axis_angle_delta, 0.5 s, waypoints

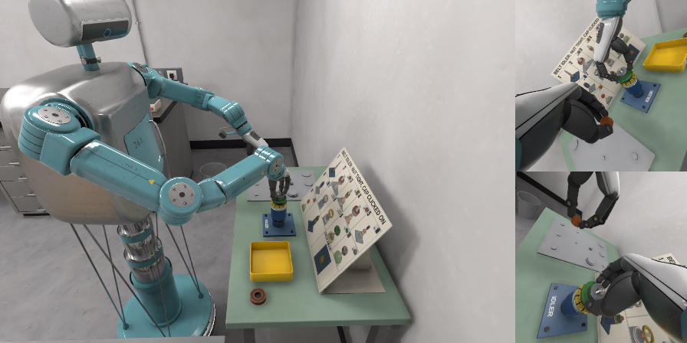R 547 -1 971, 0 0 -100, 52 86 0, 39, tips 19 21 125, 21 75 125, 4 75 126. L 477 139 1008, 0 0 -100, -92 39 0, 16, tips 14 -31 124, 21 -61 125, 5 -61 125. Base. Camera 482 -778 1552, -1 85 -53, 100 -1 -3

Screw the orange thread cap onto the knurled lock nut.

right position: -0.1 -0.1 0.0; rotation: -0.01 -0.02 1.00 1.4; gripper: 4.2; thumb: -0.4 -0.3 0.0; index: 0.0 0.0 0.0; middle: 0.0 0.0 0.0
left position: 0.0 0.0 0.0; gripper: 0.0; thumb: 0.2 -2.4 -0.9; index: -0.1 1.8 -0.7; middle: 0.0 0.9 -0.3
base: 0.0 0.0 0.0
